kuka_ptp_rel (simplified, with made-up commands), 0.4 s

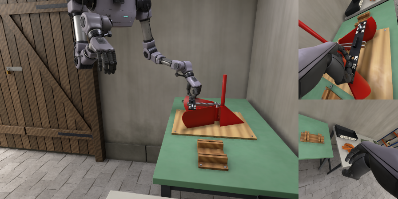R joints 8 5 124 4 -94 3, 474 -290 395, 0 0 -100, 100 0 0, 27, tips 15 26 125, 22 68 126, 5 68 125, -13 68 121, -33 69 109. L joints -12 16 93 23 -45 -11, 398 352 129, -2 -1 -100, -99 15 2, 11, tips 15 -28 108, 23 -65 109, 5 -43 74, -11 -40 66, -27 -38 59. Torso joints 732. Base. Camera 1238 -679 516, -75 59 -29, 62 78 -3

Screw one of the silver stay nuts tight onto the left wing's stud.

R: GRIP(27.4)
L: PTP_REL {A1 1.78, A2 -11.81, A3 -6.18, A4 -45.70, A5 -6.20, A6 60.21}
L: GRIP(11.1)
